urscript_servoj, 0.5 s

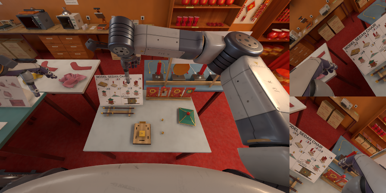R joints 99 8 -82 100 -117 97 -92, 514 78 1308, 0 0 -100, 100 0 0, 96, tips 15 -12 123, 21 106 124, 4 106 125, -13 107 122, -28 104 102. L joints 2 71 29 117 73 -91 17, 446 460 1294, 0 0 -100, -100 0 0, 96, tips 15 12 123, 21 -106 124, 4 -106 125, -13 -107 122, -28 -104 102. Torso joints 902. Base. Head 0 51. Camera 126 1 1607, 63 0 -78, 1 -100 0
servoj([1.7335, 0.1454, -1.4377, 1.7377, -2.0354, 1.6971, -1.6122]) # right
rq_move(0) # right
set_thumb([0.015, -0.012, 0.123]) # right
set_index([0.021, 0.106, 0.124]) # right
set_middle([0.004, 0.106, 0.125]) # right
set_ring([-0.013, 0.107, 0.122]) # right
set_little([-0.028, 0.104, 0.102]) # right
servoj([0.0436, 1.2405, 0.5046, 2.0435, 1.2741, -1.5862, 0.2959]) # left
rq_move(0) # left
set_thumb([0.015, 0.012, 0.123]) # left
set_index([0.021, -0.106, 0.124]) # left
set_middle([0.004, -0.106, 0.125]) # left
set_ring([-0.013, -0.107, 0.122]) # left
set_little([-0.028, -0.104, 0.102]) # left
set_torso([0.902])
set_base([0.000, 0.000, 0.0000])
set_head([0.0061, 0.8934])

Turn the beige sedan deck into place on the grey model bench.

servoj([1.7346, 0.1443, -1.4367, 1.7340, -2.0342, 1.6970, -1.6149]) # right
servoj([0.0467, 1.2444, 0.5008, 2.0403, 1.2765, -1.5845, 0.2962]) # left
set_torso([0.886])
set_base([0.000, 0.000, -0.0001])
set_head([0.0016, 0.8946])
